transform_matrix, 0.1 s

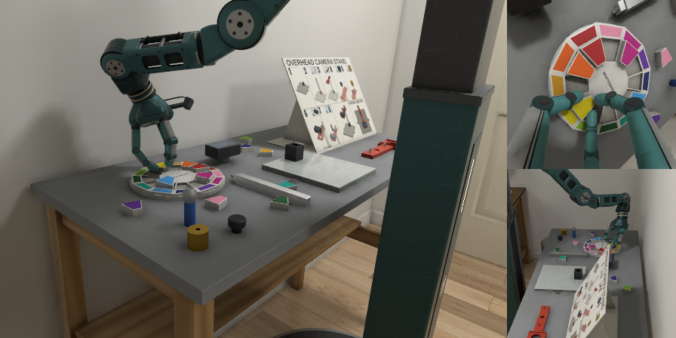R 420 173 36, -38 2 -93, -39 90 18, 24, tips 0 -23 153, 13 7 150, -20 11 152. Base. Camera -220 762 317, 53 -79 -32, -82 -57 5
matrix: -0.840 -0.388 -0.379 0.420 -0.427 0.904 0.020 0.173 0.335 0.179 -0.925 0.036; gripper: 0.024; thumb: 0.000 -0.023 0.153; index: 0.013 0.007 0.150; middle: -0.020 0.011 0.152
base: 0.000 0.000 0.000

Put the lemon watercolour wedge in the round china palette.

matrix: -0.840 -0.388 -0.380 0.420 -0.426 0.904 0.019 0.173 0.336 0.178 -0.925 0.036; gripper: 0.021; thumb: 0.000 -0.024 0.153; index: 0.013 0.008 0.149; middle: -0.019 0.011 0.152
